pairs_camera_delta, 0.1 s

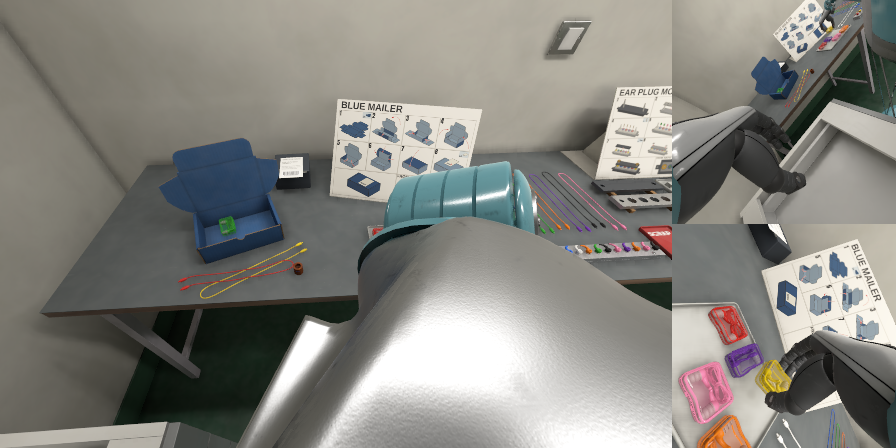R 245 -10 736, 26 59 76, -35 -68 65, 36, tips 15 21 124, 21 72 125, 4 72 125. L -467 300 128, 2 69 72, -16 71 -68, 52, tips 15 -13 125, 21 -80 125, 4 -80 125. Base. Head -67 47. Camera 1397, 0 -69 -73

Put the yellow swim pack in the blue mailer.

R: position x=-35 y=-18 z=-7 rotation rx=+0.1 ry=-5.9 rz=-6.2 grip=-15 thumb thumb_x=+1 thumb_y=+15 thumb_z=-3 index index_x=+0 index_y=-9 index_z=-2 middle middle_x=+0 middle_y=-5 middle_z=-1 | L: position x=+0 y=+0 z=+0 grip=+1 thumb thumb_x=+0 thumb_y=+0 thumb_z=+0 index index_x=+0 index_y=+1 index_z=+0 middle middle_x=+0 middle_y=+0 middle_z=+0
